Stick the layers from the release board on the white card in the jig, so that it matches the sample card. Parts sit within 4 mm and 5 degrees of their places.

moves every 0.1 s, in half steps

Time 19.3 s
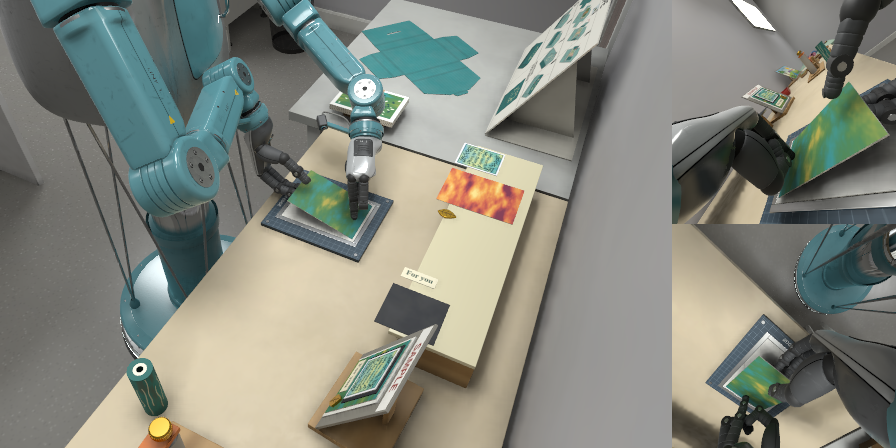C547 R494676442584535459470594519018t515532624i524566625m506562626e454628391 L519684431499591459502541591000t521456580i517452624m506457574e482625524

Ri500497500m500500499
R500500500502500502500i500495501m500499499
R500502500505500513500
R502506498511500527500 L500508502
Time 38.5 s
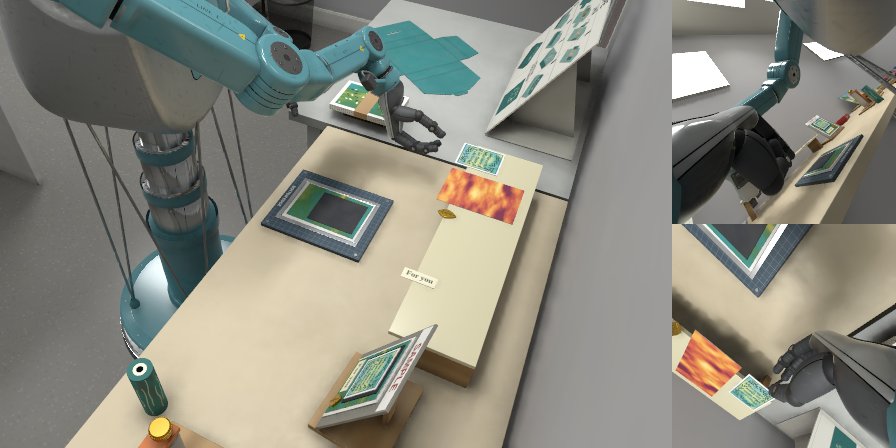C547 R559668467589517458485599507015t515532624i524561625m506561625e484614433 L489668487527557423481582554000t521456580i517452624m506457574e425635581

hold
R500500500
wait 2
R507504497498500498500
R513508495495500493500
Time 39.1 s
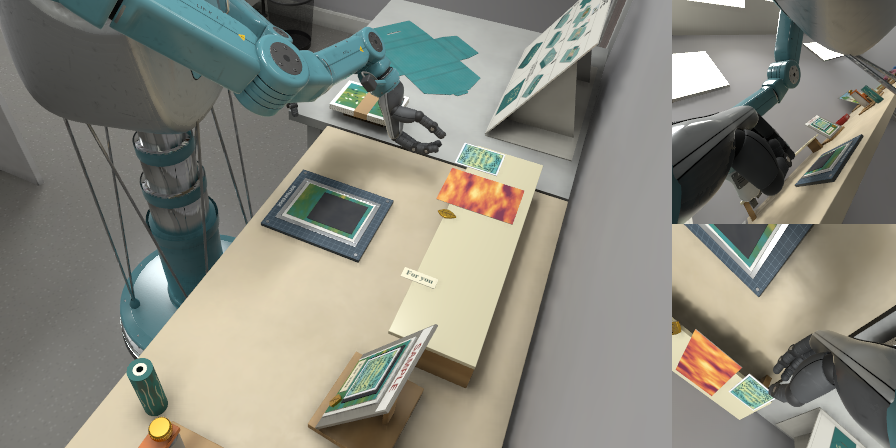C547 R559668466589516458485599507015t515532624i524561625m506561625e484614433 L489668487527557423481582554000t521456580i517452624m506457574e425635581

R523514488493500484500
R532518484492502480500
R536516483493500482500
R538510483494500489500
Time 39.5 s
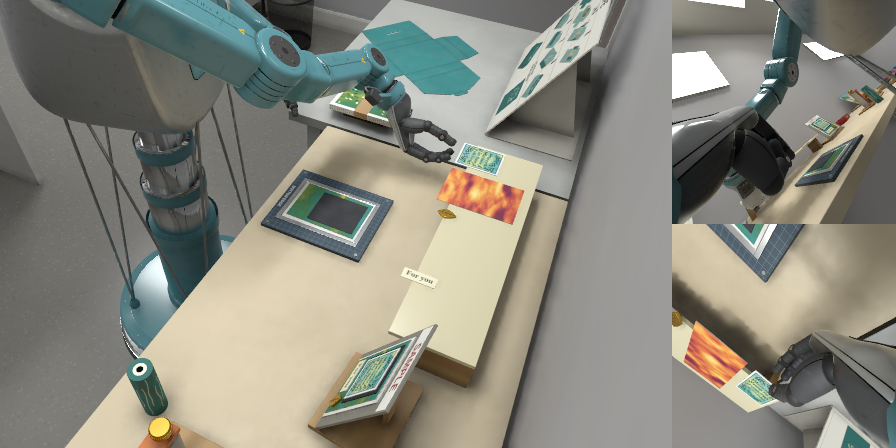C547 R565671464590503457497600502015t515532624i524561625m506561625e482615439 L489668487527558423481582554000t521456580i517452624m506457574e425635581

R534506484497500493500
R525500489
R514500493
hold
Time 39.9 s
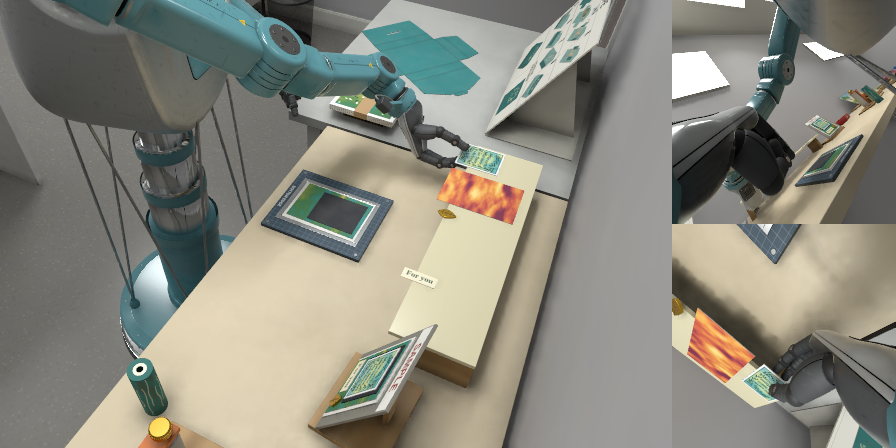C547 R571672461590500457500600500015t515532624i524561625m506561625e482613444 L489668487527557423481582554000t521456580i517452624m506457574e425635581

hold
Rt500503500i500498500m500498500
Rt500505500i500496500m500496500
Ri500496500m500496500
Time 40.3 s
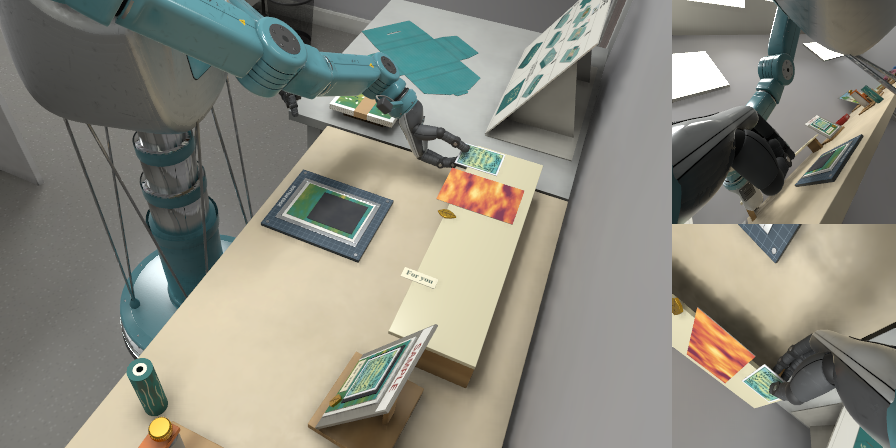C547 R571672461590500457500600501009t515535624i524559625m506559625e482613444 L489668487527557423481582554000t521456580i517452624m506457574e425635581

Rt500505500i500495500m500496500
Rt500505500i500495500m500496500
Ri500495500m500496500
Rt500505500i500495500m500496500
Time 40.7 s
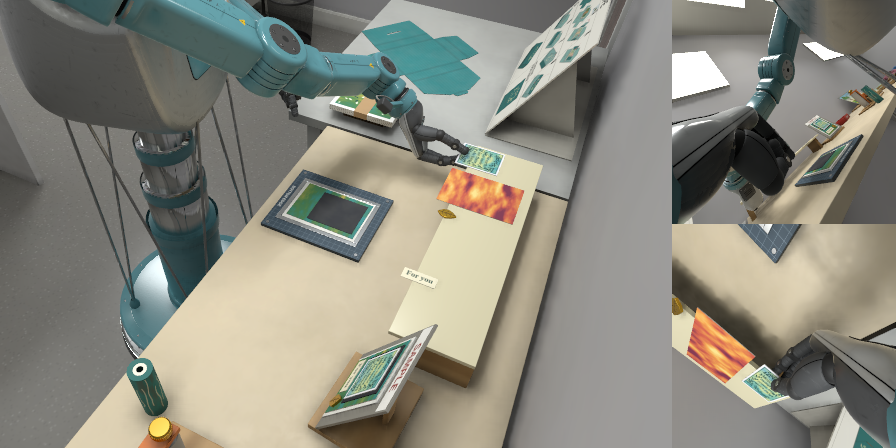C547 R571672461590500457500600501000t515540625i524554626m506555625e482613444 L489668487527557423481582554000t521456580i517452624m506457574e425635581

Rt500501500i500498500m500498500
Rt501505498i499498499m500499499
Rt501507497
Rt501508498i499497499m500497499
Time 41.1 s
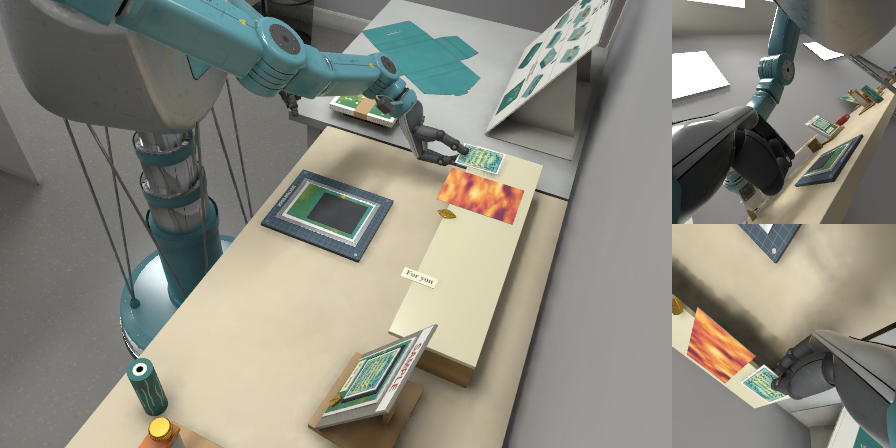C547 R571672461590500457500600501000t515541624i524554626m506554625e482613444 L489668487527557423481582554000t521456580i517452624m506457574e425635581

hold
Ri499496499m500496499
hold
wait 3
R500500502
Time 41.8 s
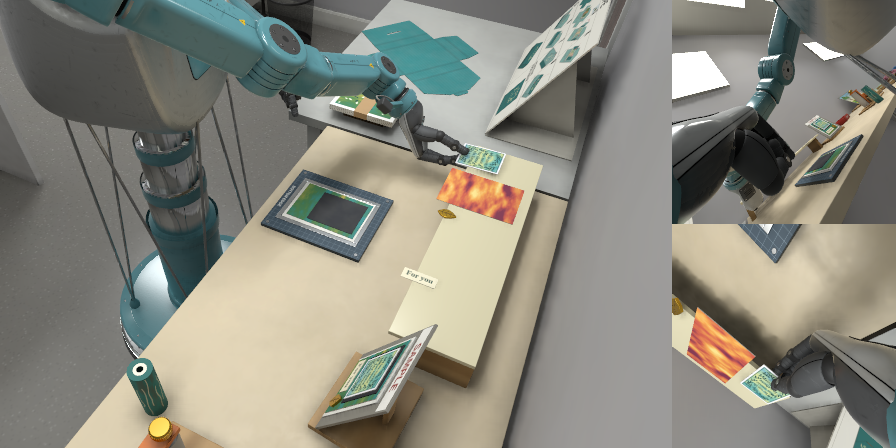C547 R571672461590500457500600501000t515541625i524553626m507554626e482613444 L489668487527557423481582554000t521456580i517452624m506457574e425635581

hold
hold
hold
R496486501
R490472500
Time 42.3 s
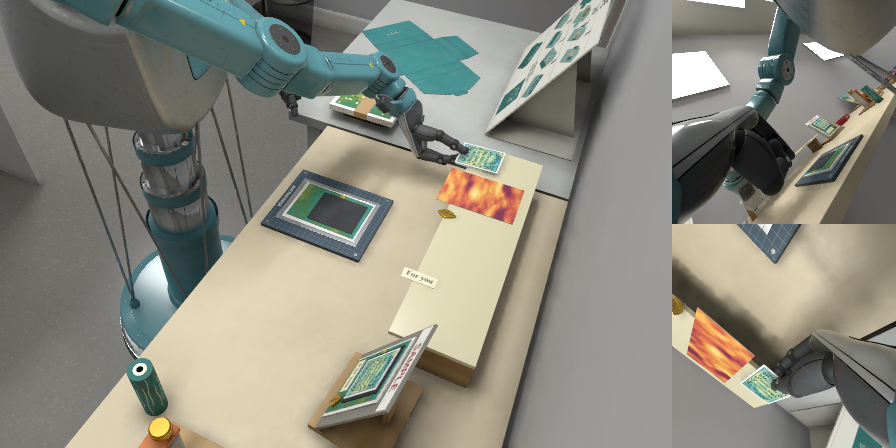C547 R571671461590500457500600501000t515541625i524553626m507554626e483613443 L489668487527557423481582554000t521456580i517452624m506457574e425635581

R468470487500500502500
R442476476501500504500
R416484462503500507500 L510502492502502500500e522500504
R401492453504500509500 L520502482508504502500
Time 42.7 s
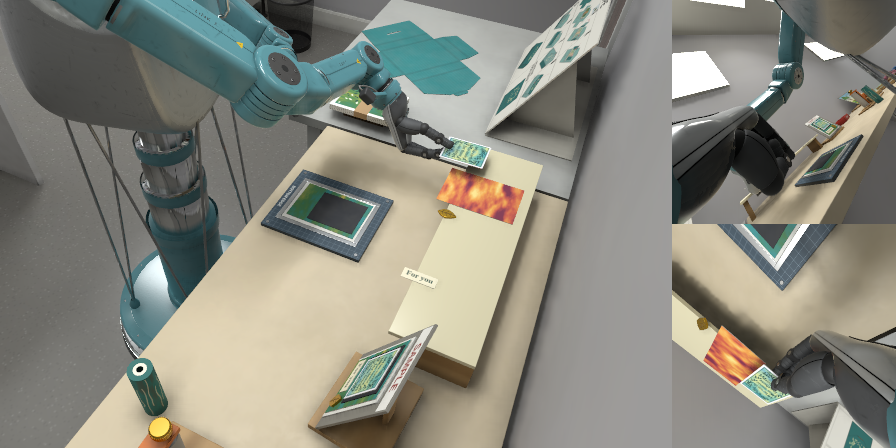C547 R559665457590504457497600502000t515541625i524553626m507554626e483616424 L490668486527558423481582555000t521456580i517452624m506457574e427635582

R395500452506502511500 L535504468514510503500
R395506454507502514500 L546506456518514504500
R394512458507502518500 L560508445524516505500
R393520462508502520500 L570510437528516504500
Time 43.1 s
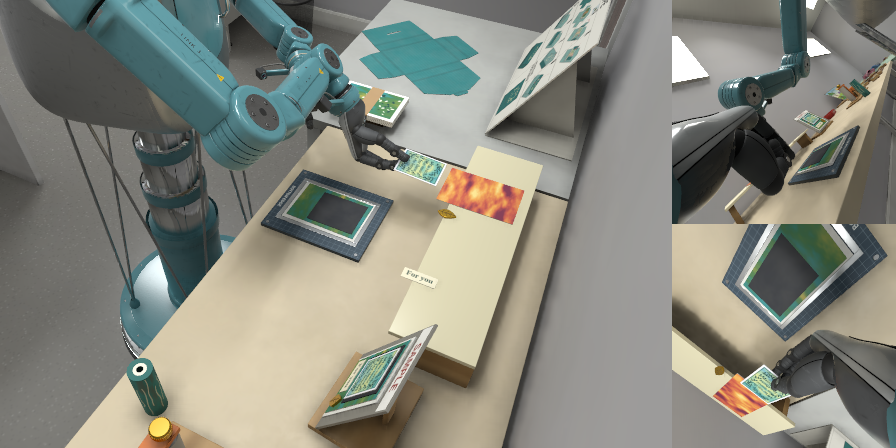C547 R537666448589515458486599507000t515541625i524553626m507554626e475620405 L499670477518568429485574566000t521456580i517452624m506457574e447635581

R395526466512502523500e459508439 L575510434528518504500
R396528469513502525500 L573510433527520506500e658452449
R400528469513500527500 L575510434530520504500e645444432
R408526471511500525500 L577508434530518504500
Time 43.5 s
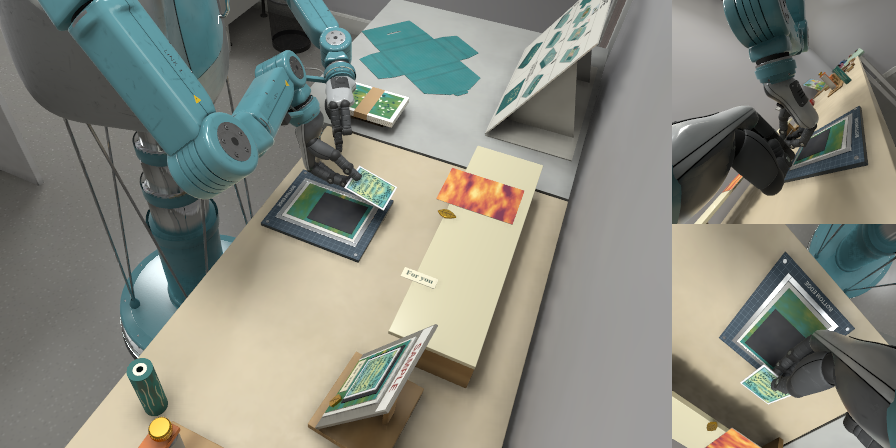C547 R515672441585534460469594515000t515541625i524553626m507554626e466621393 L514673464507581442493558581000t521456580i517452624m506457574e478627570

R431520478509502518500 L568506438528516504500
R456514487506502511500 L556506448524514503500
R478508496 L543506462518512502500
L530504472512508502500
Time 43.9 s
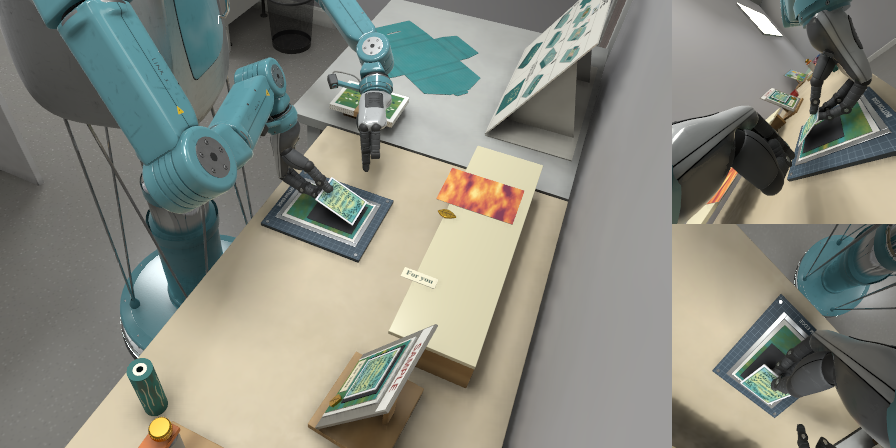C547 R505676438581544461461590520000t515541625i524553626m507554626e461621387 L526675453500590457501543590000t521456580i517452624m506457574e492619552

R500500500500500502500 L515502485
R500500500 L505500495
hold
hold
